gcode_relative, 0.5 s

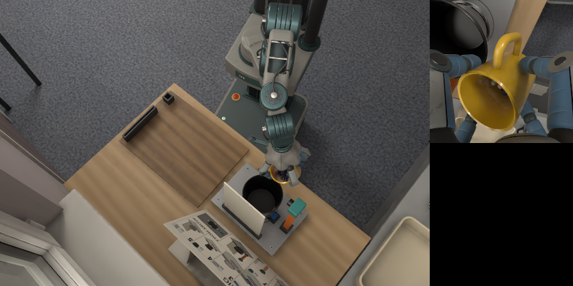R 503 292 219, 2 19 -98, -74 67 11, 79, tips 0 -50 156, 47 0 157, 0 48 157, -51 0 157. Base. Camera 967 345 1405, -34 -23 -91, -46 89 -5

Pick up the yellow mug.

G91 G1 X0.0 Y-8.6 Z1.2 A1.4 B2.0 C0.5 S64.5
M100 (index) -0.1 -1.0 0.0
M100 (ring) 0.0 -1.0 0.0
